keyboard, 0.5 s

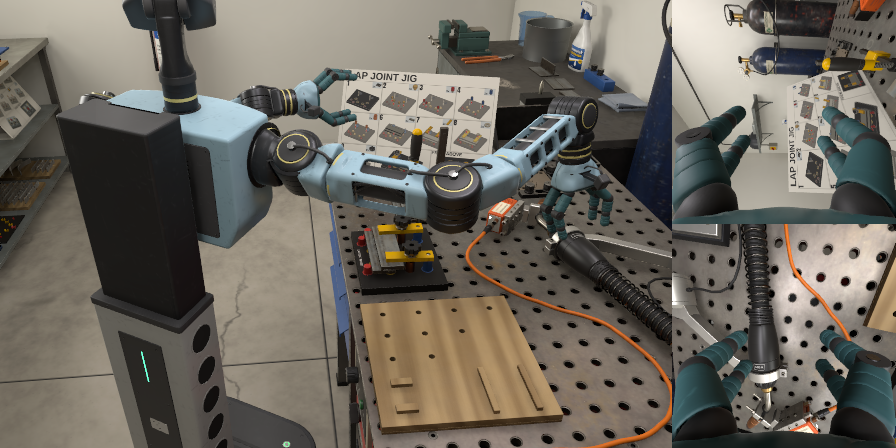R 467 623 997, 19 97 -14, -95 15 -28, 75, tips 19 -46 131, 19 45 131, -19 45 131, -19 -45 131. L 24 485 1352, 94 3 35, -1 100 -4, 79, tips 19 48 131, 19 -48 131, -19 -47 131, -19 47 131. Base. Camera 777, -1 53 85, 100 1 0

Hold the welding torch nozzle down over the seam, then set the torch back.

R> a4 r3 w2 x1 L> a5 r1 w2 B -2 60 0.0
